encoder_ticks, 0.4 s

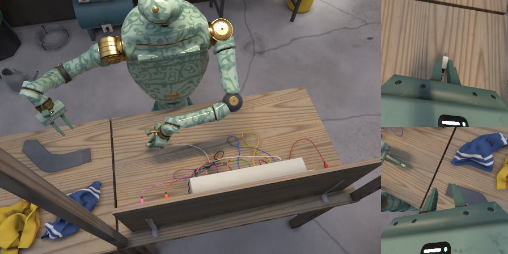R joints -19 54 60 119 136 -129 16, 319 -493 263, 42 30 -86, 57 -82 -1, 34. L joints 68 5 -96 90 83 -57 2, 352 -160 51, -7 -56 -82, -99 15 -1, 13. Torso joints 346. Base. Camera 1003 -79 1320, -48 9 -87, 20 98 -1
1830,2658,2734,3399,3599,578,2229,34,2820,2107,960,3077,2991,1402,2073,13,346,0,0,2048

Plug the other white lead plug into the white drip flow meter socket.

1830,2658,2734,3399,3599,578,2229,34,2971,2239,964,3259,3058,1289,2295,0,346,0,0,2048
